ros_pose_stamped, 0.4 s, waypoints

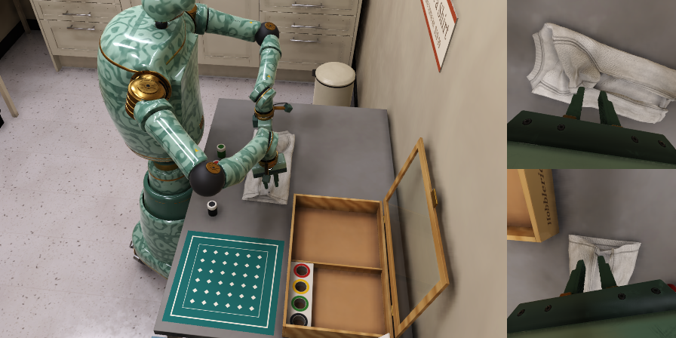R 422 -197 68, 10 8 -99, -96 -27 -11, 24. L 391 4 81, 9 0 -100, 7 -100 0, 27. Base. Camera 498 -1273 1261, -9 69 -72, 99 11 -1
right_pose: {position: {x: 0.4221, y: -0.1973, z: 0.0679}, orientation: {x: -0.796, y: 0.602, z: -0.015, w: 0.059}}
right_gripper: {position: 0.0241}
left_pose: {position: {x: 0.3909, y: 0.0044, z: 0.0809}, orientation: {x: -0.998, y: -0.036, z: -0.044, w: 0.000}}
left_gripper: {position: 0.0266}
base: {forward: 0.0000, left: 0.0000, turn_left: 0.000}

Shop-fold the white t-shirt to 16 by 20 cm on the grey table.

right_pose: {position: {x: 0.4326, y: -0.1988, z: 0.0739}, orientation: {x: -0.878, y: 0.475, z: -0.014, w: 0.051}}
right_gripper: {position: 0.0281}
left_pose: {position: {x: 0.3783, y: -0.0397, z: 0.0897}, orientation: {x: -0.998, y: -0.033, z: -0.046, w: -0.001}}
left_gripper: {position: 0.0299}
base: {forward: 0.0003, left: -0.0003, turn_left: 0.000}
